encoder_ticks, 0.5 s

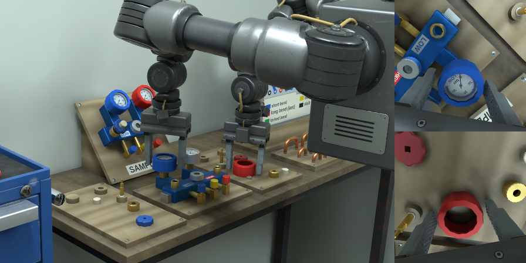R joints 95 20 -120 112 -61 -6 76, 448 -161 19, 0 0 -100, -97 -23 0, 71. L joints 96 4 -112 83 -69 9 98, 544 55 69, 0 0 -100, 94 33 0, 69. Torso joints 677. Base. Camera -340 1237 595, 53 -79 -29, -82 -57 4
3132,2278,678,3326,1350,1982,2910,71,3143,2094,775,2989,1258,2150,3166,69,677,0,0,2048

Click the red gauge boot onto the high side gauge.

3136,2279,680,3331,1347,1985,2913,47,3146,2094,777,2990,1256,2152,3166,69,677,0,0,2048
